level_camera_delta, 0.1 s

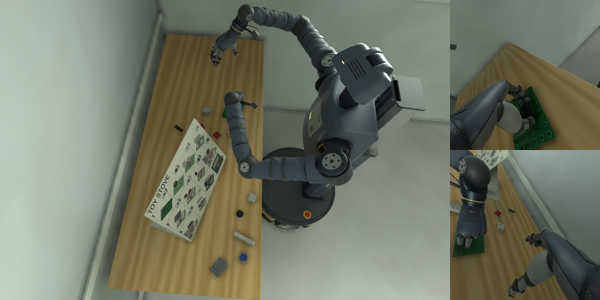R 40 984 971, 0 100 0, -83 0 -55, 96, tips 15 -12 123, 21 106 124, 4 106 125, -13 107 122, -28 104 102. L 107 1160 807, 0 100 0, -28 0 -96, 31, tips 15 -22 124, 24 -68 125, 7 -69 125, -10 -43 56, -22 -42 51. Base. Camera 1186, 3 90 43, 100 -4 0

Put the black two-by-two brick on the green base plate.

R500500500t500500500 L500495500500500500513t500507500i500491500m500491500r500502503l500501504 B500500500
